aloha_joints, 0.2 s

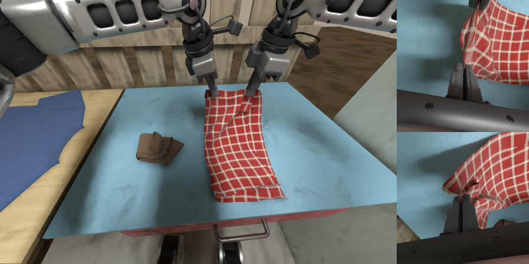R joints 112 35 -100 89 -73 83 139, 503 -131 295, 13 13 -98, -99 -7 -14, 3. L joints 106 19 -92 84 -75 73 -22, 496 -24 297, 15 -33 -93, -99 -6 -14, 3. Torso joints 288. Base. Head 3 46. Camera 120 4 505, 70 4 -72, 5 -100 0
[1.847, 0.324, -1.605, 1.460, -1.317, 1.277, -0.388, 0.03, 1.958, 0.606, -1.748, 1.547, -1.277, 1.444, 2.418, 0.03, 0.288, 0.000, 0.000, 0.000, 0.053, 0.801]

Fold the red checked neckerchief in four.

[1.965, 0.331, -1.585, 1.470, -1.287, 1.319, -0.357, 0.00, 2.052, 0.607, -1.699, 1.545, -1.257, 1.500, 2.410, 0.05, 0.288, 0.000, 0.000, 0.000, 0.052, 0.801]
